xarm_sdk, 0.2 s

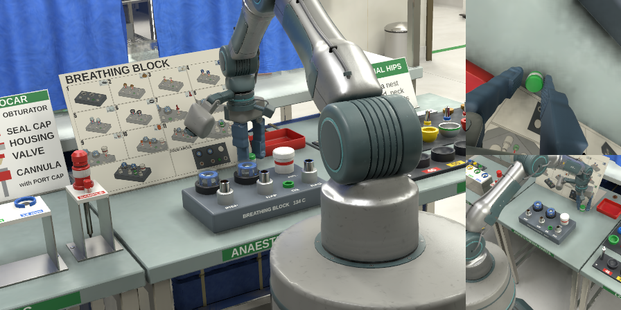R 704 -47 26, 0 0 -100, -44 90 0, 37. Base. Camera -941 559 673, 89 -31 -34, -35 -93 -6
arm.set_servo_cartesian([703.9, -47.1, 26.1, -179.8, -0.1, -154.1])
arm.set_gripper_position(350)
base.move(0.0, 0.0, 0.0)

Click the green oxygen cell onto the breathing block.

arm.set_servo_cartesian([703.7, -46.7, 25.6, -179.8, -0.1, -154.1])
arm.set_gripper_position(0)
base.move(-0.1, 0.0, 0.0)
